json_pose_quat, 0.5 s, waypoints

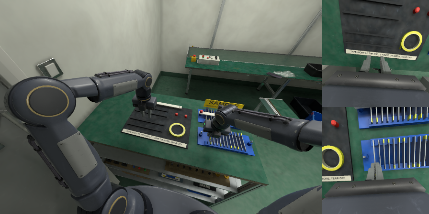R 463 -155 78, 25 0 -97, 1 -100 0, 2. L 452 199 152, 1 0 -100, 0 -100 0, 27. Base. Camera 52 20 635, 69 17 -70, 24 -97 0
{"right": {"position": [0.463, -0.155, 0.078], "rotation": [0.001, -0.992, -0.007, -0.124], "gripper": 0.002}, "left": {"position": [0.452, 0.199, 0.152], "rotation": [0.001, 1.000, -0.002, 0.003], "gripper": 0.027}, "base": [0.000, 0.000, 0.000]}

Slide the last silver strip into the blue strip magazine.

{"right": {"position": [0.466, -0.155, 0.065], "gripper": 0.000}, "left": {"rotation": [-0.001, 1.000, 0.000, 0.003]}}
